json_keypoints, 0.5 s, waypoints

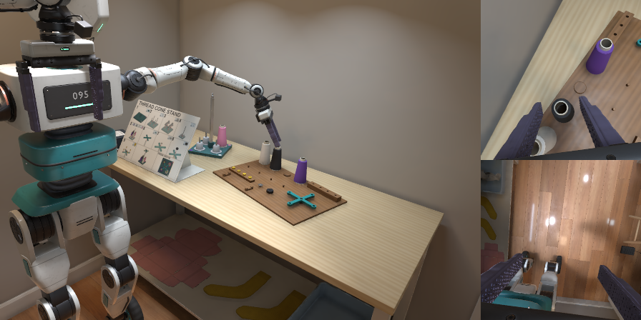R 410 -162 458, 0 0 -100, 0 -100 0, 128. L 338 821 149, 40 24 -88, 51 -86 0, 62. Base. Camera 1168 -506 701, -57 72 -39, 77 64 6
{"right": {"points": [409.5, -162.6, 577.6, 409.7, -88.4, 457.6, 409.4, -236.4, 457.5]}, "left": {"points": [289.9, 792.6, 255.2, 359.3, 785.5, 149.2, 317.1, 856.4, 148.9]}, "base": [0.0, 0.0, 0.000]}

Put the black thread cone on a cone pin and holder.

{"right": {"points": [409.5, -162.5, 577.6, 409.7, -88.3, 457.7, 409.4, -236.3, 457.5]}, "left": {"points": [287.0, 793.1, 205.6, 357.1, 785.8, 100.1, 315.5, 857.0, 99.8]}, "base": [0.1, 0.0, 0.000]}
